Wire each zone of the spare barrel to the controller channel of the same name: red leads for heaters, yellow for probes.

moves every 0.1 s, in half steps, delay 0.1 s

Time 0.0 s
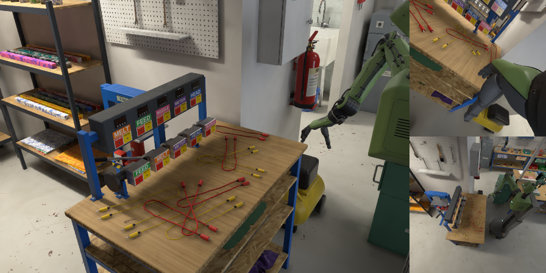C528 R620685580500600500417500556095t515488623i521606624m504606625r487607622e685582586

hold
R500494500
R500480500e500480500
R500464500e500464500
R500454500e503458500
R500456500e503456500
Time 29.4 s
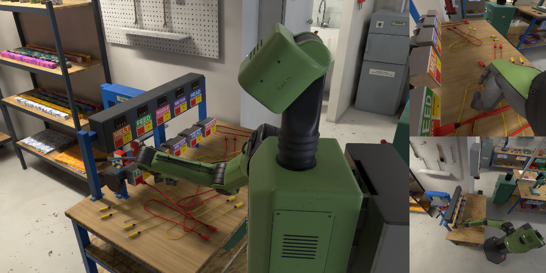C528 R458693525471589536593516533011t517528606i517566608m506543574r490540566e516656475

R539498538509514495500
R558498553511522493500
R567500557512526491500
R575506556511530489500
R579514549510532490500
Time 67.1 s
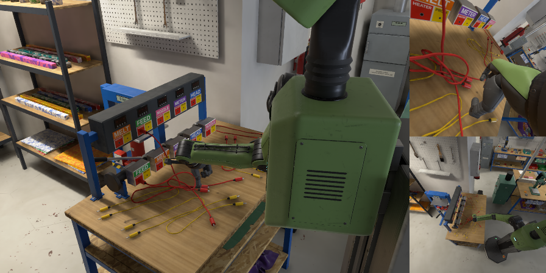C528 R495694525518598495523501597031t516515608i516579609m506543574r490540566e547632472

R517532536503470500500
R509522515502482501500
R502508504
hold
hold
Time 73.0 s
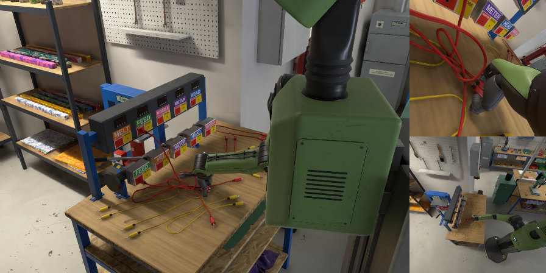C528 R495711532510600500493501600019t517523607i517571608m506543575r490540566e551633471

Ri500495500
Rt500502500i500495500
Rt500500499i500498499r500500499
Rt500504498i501496498m500500498r500500498
Rt500507498i501493497m500500497r500500497
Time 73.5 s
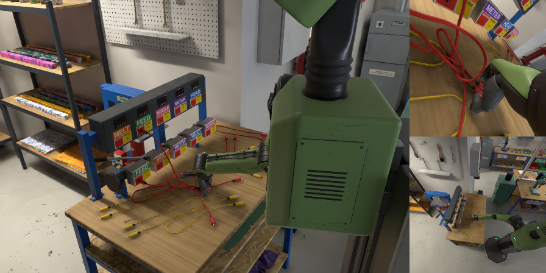C528 R495711532510600500493501600017t517523606i517567608m506543575r490540566e551633471

Rt500508498i501492497m500500497r500500497
Rm500500497r500500497
Rm500500497r500500497
Rt501507498m500500497r500500497
Rm500500497r500500497
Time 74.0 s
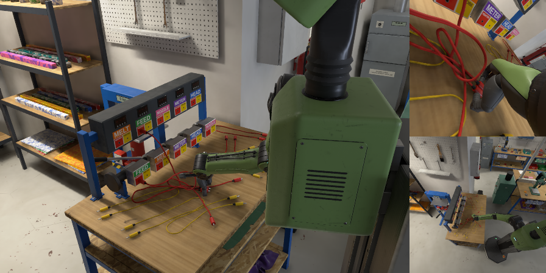C528 R495711532510600500493501600014t517525606i517566607m506544570r490540561e551633471

Rm500500497r500501497
Ri501492497m500500497r500501497
Rm500500497
Rm500500497r500501498
Rt500507497m500501498r500501499
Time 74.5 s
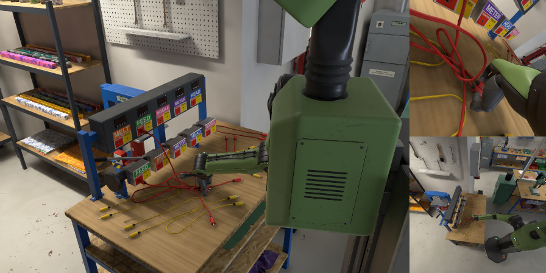C528 R495711532510600500493501600014t517526607i517566607m506544565r490541557e551633471

Rm500501498r500501499
Rm500501499r500501499
hold
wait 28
R503498500
R511492499501506498500
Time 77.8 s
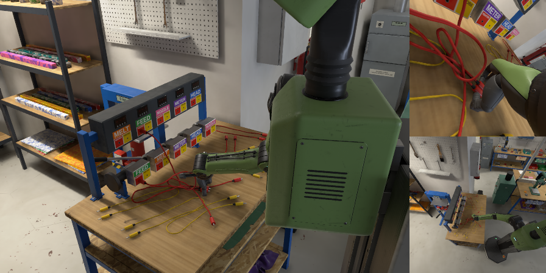C528 R495711532510600500493501600014t517526607i517566607m506545563r490543555e551633471

R520486498501510498500
R521484499503512500500
R521486499503510500500
R511492499501506498500
hold
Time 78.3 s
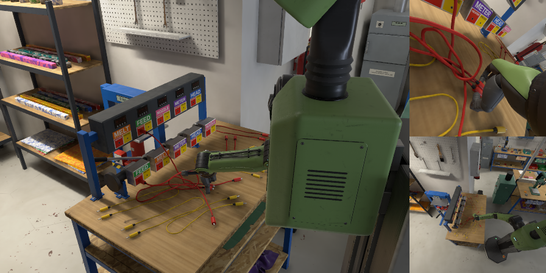C528 R500708531511599501501498600014t517526607i517566607m506545563r490543555e555633472

hold
hold
hold
hold
hold
hold
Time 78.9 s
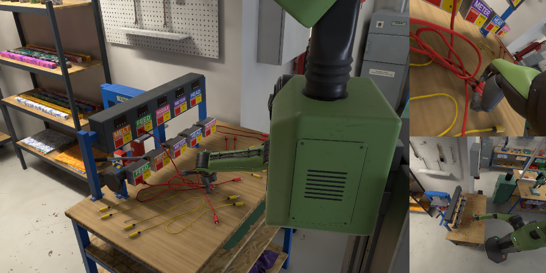C528 R500708531511599501502499600014t517526607i517566607m506545563r490543555e555632472

hold
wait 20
R524496498501508498500
R551494497505516497500
R569492496508516496500
R579492493510514497500
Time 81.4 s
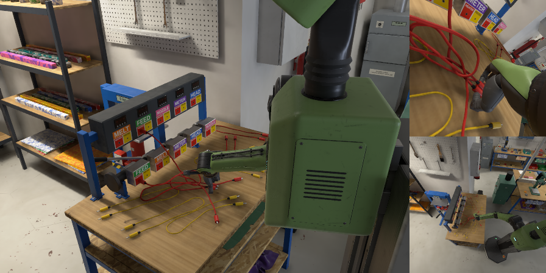C528 R505707531513599502507497600014t517526607i517566607m506545563r490543555e559632472

R583494491510510500500
R585496492510506503500
R585500492509504507500
R584506490507506511500
R584510487505508514500
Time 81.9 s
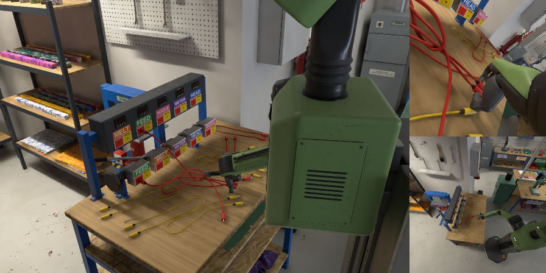C528 R526706530511599510516488598014t518526607i517566608m506545563r490543555e578625475

R580512489503510515500
R563520491500512510500
R542528495498512503500
R521522496
hold
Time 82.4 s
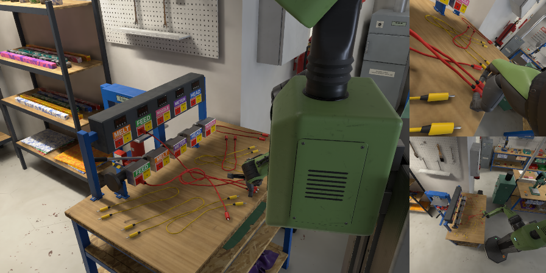C528 R544709528503599511525488596014t518526607i517566608m506545563r490543555e589618475

hold
Rt500507498i501494498
hold
hold
hold
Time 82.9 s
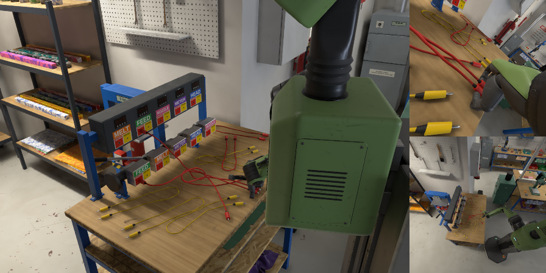C528 R545711528503599510526489596012t518527607i518563607m506545562r490543555e589618475

hold
hold
hold
hold
hold
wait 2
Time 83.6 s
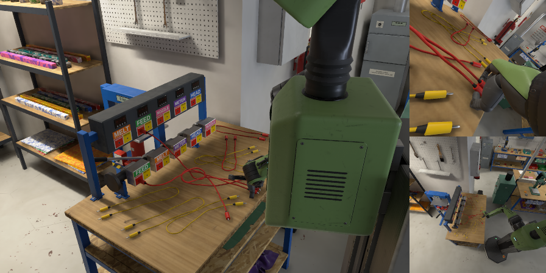C528 R545711528503599510526489596011t518528607i518563607m506545563r490543555e589618475

hold
Rt499506496i501495498
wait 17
Rt498506496
hold
hold
hold
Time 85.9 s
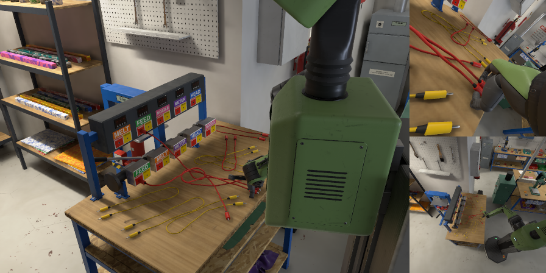C528 R545711528503599510526489596011t518528607i518563607m506545563r490543555e589618475

hold
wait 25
R504498501497484498500
R512494501495468496500
R537484501494466498500i501495498
R560478498494474501500
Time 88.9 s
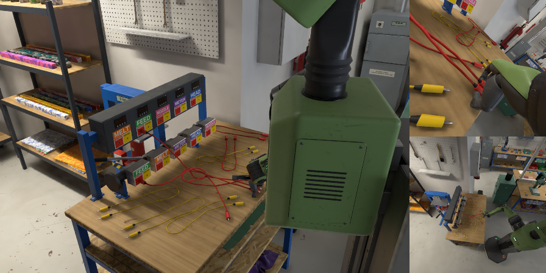C528 R547710528504600509512491599010t518529607i518563608m506545563r490543555e591615476

R574480497491482498500
R572488495491488495500
R557494489494498495500
R533498480497506498500
R490504474503514502500
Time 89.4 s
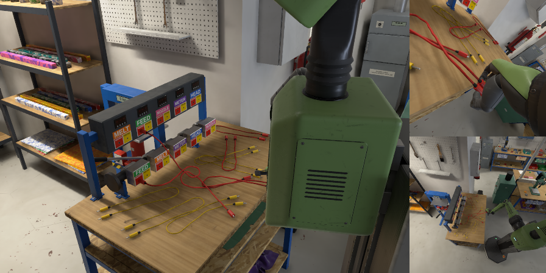C528 R564707526505600503501497600010t518529607i518564608m506545563r490543555e598598483

R451508475508522506500
R429510487509526507500
R425512505511526506500
R435516515509526502500
R453518514506524499500t499505496
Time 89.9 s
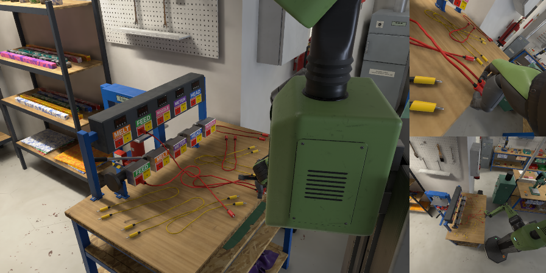C528 R550709524502600509522491597010t518529607i518564608m506545563r490543555e595611477

R475512509
R492502504500504500500
Ri500494497
hold
hold
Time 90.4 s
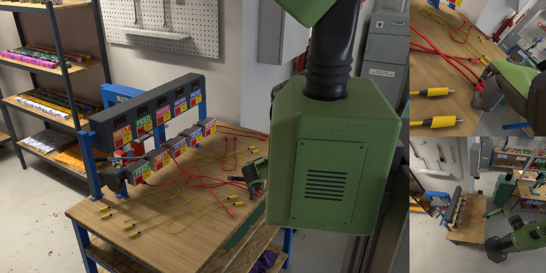C528 R545712525503599510530489595010t518529606i518564608m506545563r490543555e589620474

Ri501494497
hold
hold
R501500498t499504497
hold
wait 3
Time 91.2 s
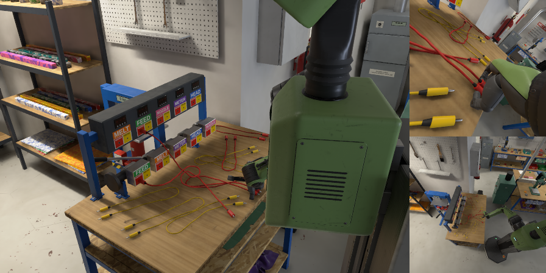C528 R545712525503599510530489595010t518529606i518564608m506545563r490543555e589619474

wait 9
Ri501493496
hold
hold
Rt499504498
hold
hold
hold
hold
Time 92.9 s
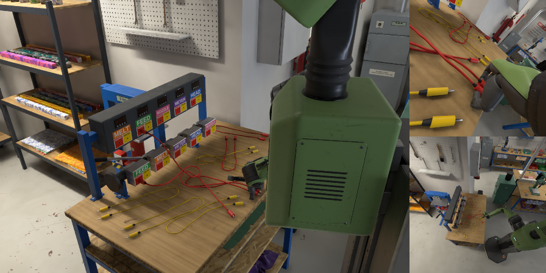C528 R545712525503599510530489595010t518529607i518563608m506545562r490543555e589619474

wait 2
Rt499504498i501494497
Rt500502499i501497499
Rt500499500i500501500
Rt500498500i500502500
Rt499497500i499503499
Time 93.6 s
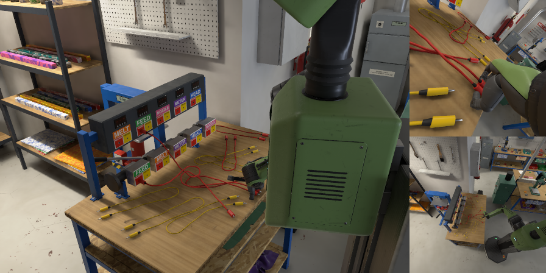C528 R545712525503599510530489595011t518528607i518564609m506545562r490543555e589619474

Rt499496499i499503499
Rt499492500i499508499m500500502r500499503
Rt498490500i499511499m500499506r500499505
Rt499494500i499508500m500500507r500499505
Rt499496500i500503500m500500506r500499505
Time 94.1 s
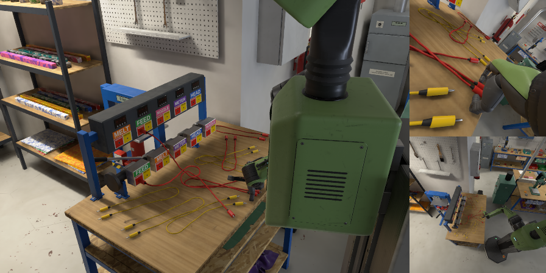C528 R545712525503599510530489595023t517520607i516574608m506545565r490542558e589619474

Rm500500505r500499505
R496486502502498501500i500499500m500499504r500499505
R489466504505492504500m500499503r500499503
R485452506506488505500
R486454505506488505500t500501500m500500501
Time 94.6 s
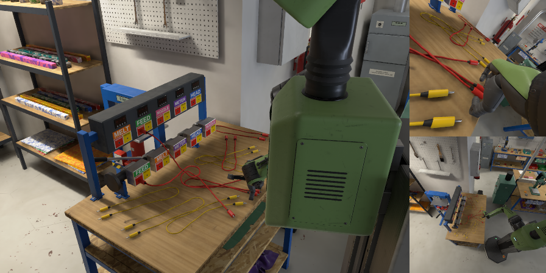C528 R544708526502599512528488595028t516516607i516576608m506544573r490540565e590617475

R490466503503492505500
hold
hold
hold
R488478509501486506500t500496503i499505504
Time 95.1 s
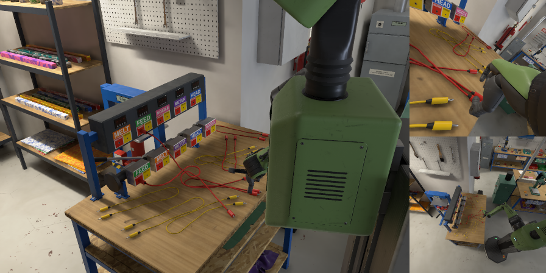C528 R542702527498599515523486596027t516517607i516576608m506544574r490540566e592609480

R475458516499470512500t500491511i499512515
R459460516492460517500t500487516i500510516
R449474516484460518500t500490513
R454486520479464517500i500503504
R466494521478468516500t501499502
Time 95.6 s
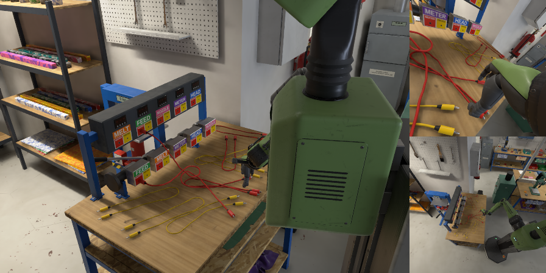C528 R534694530484599507499493600046t516505622i516588624m506544574r490540566e588593491

R481498518476472514500t499499501
R496498512476476512500t499499500
R508498503471478511500t499499500
R514496495470478509500
R521494489468480508500
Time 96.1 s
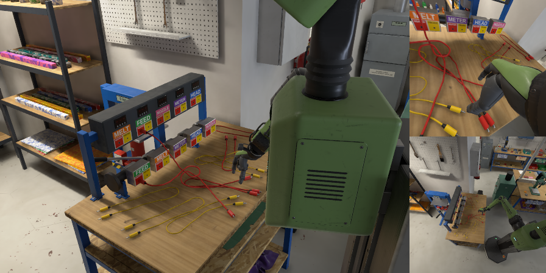C528 R529693533475595483476511596049t515503624i515591626m506544574r490540566e582584496

R532492482467482510500
R548498471467484513500
R559504457470488515500
R552520449483496515500
R537532453495502513500
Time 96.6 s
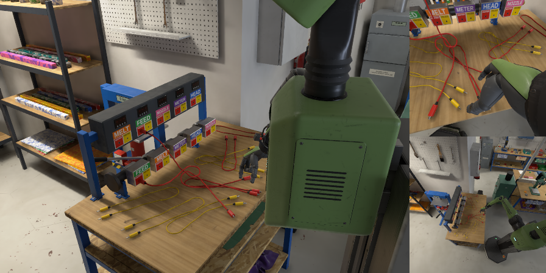C528 R539692526471582450458536583049t515503624i515591626m506544574r490540566e585585495

R516526470
R504510488
hold
R499500502500500500500
hold
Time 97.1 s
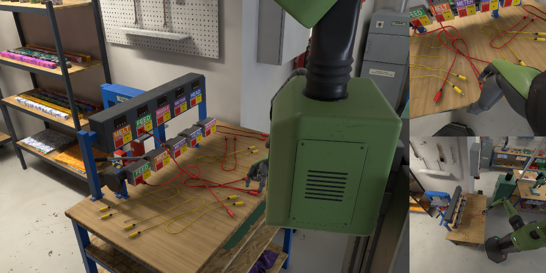C528 R544697519466578448456536583049t515503624i515591626m506544574r490540566e592591490

R501500498500502500500
R500506497499510502500
R497516498500518503500
R496524499500524503500
R496526499499528504500
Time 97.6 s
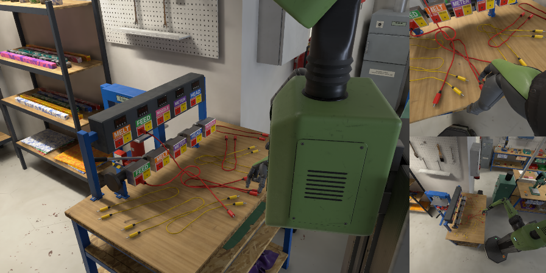C528 R544698519463578449460536584049t515503624i515591626m506544574r490540566e593593488

R497524500499526504500
R499520502500520503500
R503512510500516500500
R508504519500512500500
R513502525500512500500
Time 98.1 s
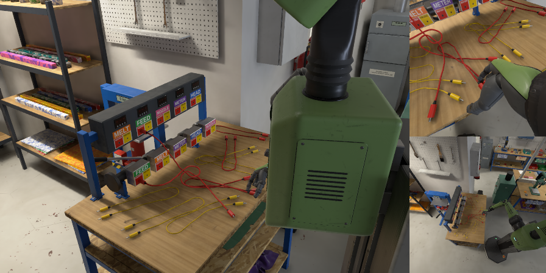C528 R543704520450576459478535591048t515503624i516588626m506544574r490540566e596599484

R516502528500512500500i498504499
R516500528500514500500
R516498525i498506499
R513488515500496497500i498507499
R511474509498480499500i498507499
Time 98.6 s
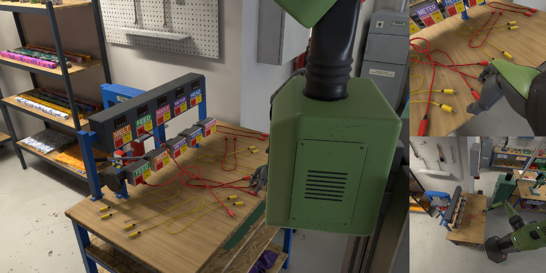C528 R545704527446576464487535593047t515503624i516587626m506544574r490540566e595601483

R509464505499468502500
R508460503499466502500i501499500
R506460502499468502500i501497501
R503464502499472502500
R502478501500482500500
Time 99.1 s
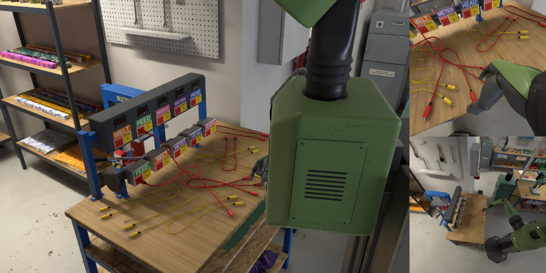C528 R548695528456575452465535587050t515503624i515592625m506544574r490540566e592594488

R500492500500494500500
hold
R501500498
R502498497502498501500t500501499i500498498
R506492489501486506500t501507493i500490485
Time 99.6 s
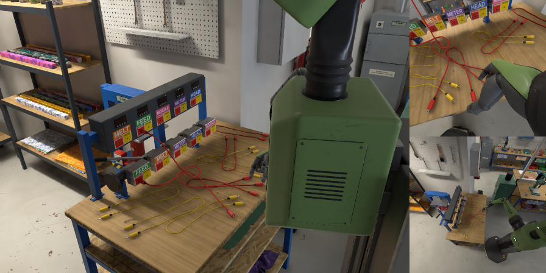C528 R549693528460575448458535584049t515503624i515591626m506544574r490540566e591592490

R510486475501470511500t501512485i501488482
R519488456502458514500t500511484i501490486
R525494436503454515500t501510488i502490494
R532500421505454519500t501511495i501490499
R534504407510454523500t501508499i501495500
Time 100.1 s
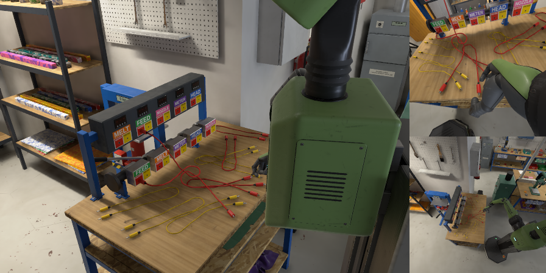C528 R552691521466573441438530572029t516516609i516577608m506544574r490540566e593594488

R536508401513458528500t500503500i500496500
R535510400515462532500
R539508398515466530500i500498500
R542504401514466524500t500503500i500499500
R539496414510472516500
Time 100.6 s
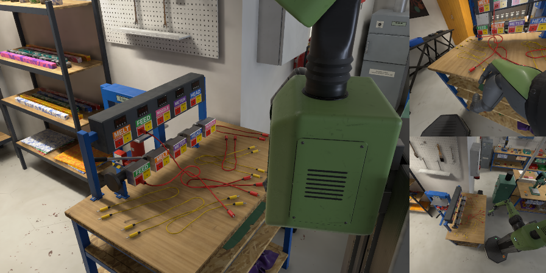C528 R563693494472573438409502542017t517523607i517568608m506544574r490540566e602598479

R533492432507478508500t500501499i500498499
R518492461503486502500t501502498i501495498m500500498r500500498
R505496487t500500499i500499500m499500500r500500501
Rt500503499i500498499m500500499r500500499
Rt500500501i499503501m500500501r500500501
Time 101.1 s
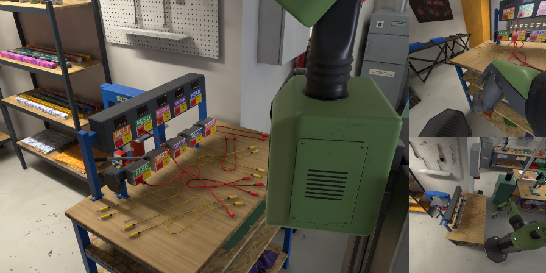C528 R570692479477575438404492526012t517527605i518564607m506543573r490540565e608595476

hold
hold
B500500503
B500500510
B500500520
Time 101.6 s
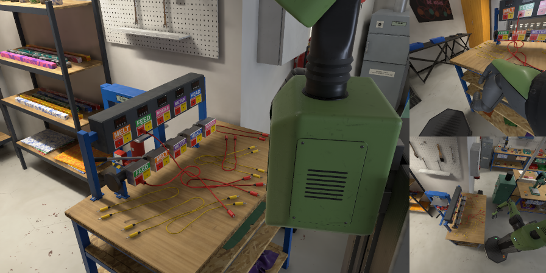C528 R569692480477575438404492526013t517527606i517567608m506543574r490540566e607595476

B500500531
B500500542
B500500551
R497500498 B500500559
B500500566
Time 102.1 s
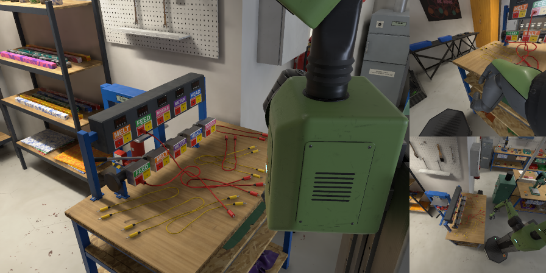C528 R556692480485575436401493514013t517527606i517567608m506543574r490540566e594595481

R498498499 B500500573
B500500577
B500500580
R500500500 B500500582
B500500582
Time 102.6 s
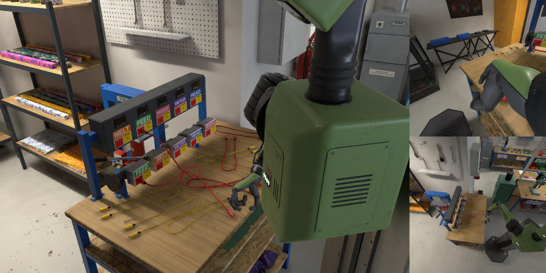C528 R528692475503575434401493488013t517527606i517567608m506543574r490540566e565595486

R498500499 B500500581
B500500579
B500500575
B500500570
B500500563
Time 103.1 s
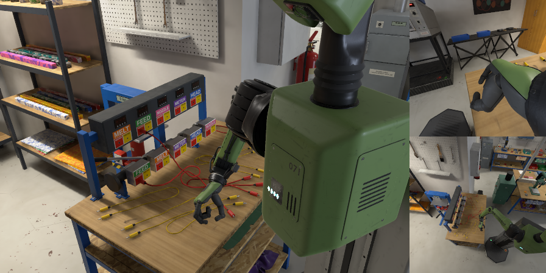C528 R500692461522575437409493459013t517527606i517567608m506543574r490540566e532595483

R502500501 B500500555
B500500546
B500500537
R503500500 B500500527
B500500516
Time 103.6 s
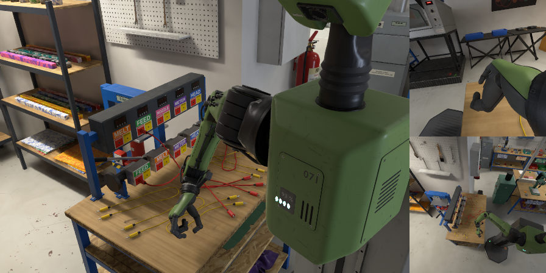C528 R484692448533575443418493443013t517527606i517567608m506543574r490540566e511595475

R503500502
B496500502
B488500504
B479500509
B472500512
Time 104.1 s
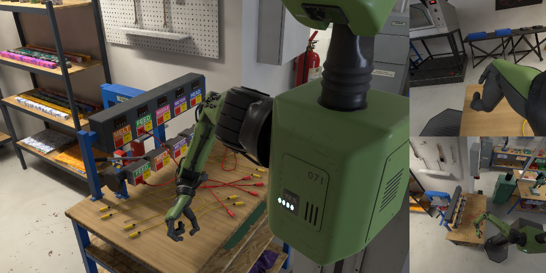C528 R483692446535575444420493440013t517527606i517567608m506543574r490540566e510595475

B465499515
B459499519
B452499521
B447499522
R502500501 B441499525
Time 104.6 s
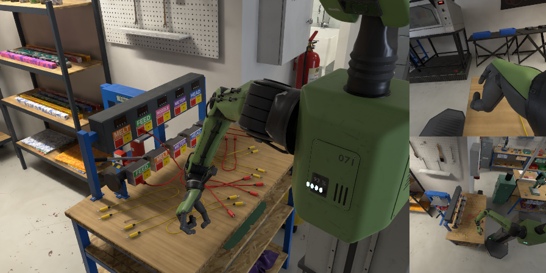C528 R494692455539575446424493435013t517527606i517567608m506543574r490540566e518595484

B437498528
B433498530
B431498531
B428498530
B427498532
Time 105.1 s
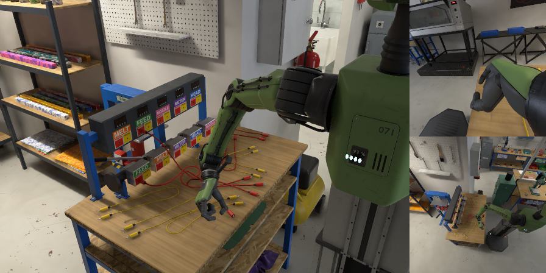C528 R510692471544575451431493428013t517527606i517567608m506543574r490540566e531595503

B426498532
B427497533
B427497532
B430498530
B433498527
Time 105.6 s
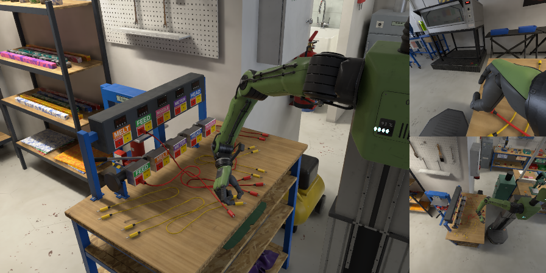C528 R527692491550575456441492420013t517527606i517567608m506543574r490540566e543595525

B436498528
B440498526
B445498523
B450499521
B457499518
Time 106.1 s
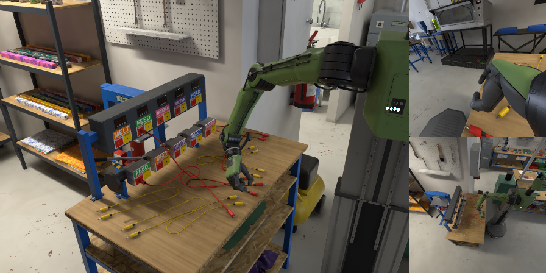C528 R538692508553575461448492415013t517527606i517567608m506543574r490540566e552595545

B464499515
B471499513
B478499508
R500500497 B486499506
B494499503
